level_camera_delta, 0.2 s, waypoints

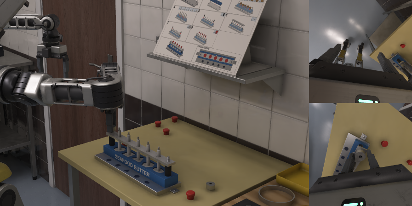R -154 640 1614, 0 100 0, 17 0 98, 37. L -405 509 1856, 0 100 0, 91 0 -42, 110. Base. Camera 757, 0 32 95, 100 0 0

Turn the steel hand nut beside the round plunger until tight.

R500500500500490500500 L500500500
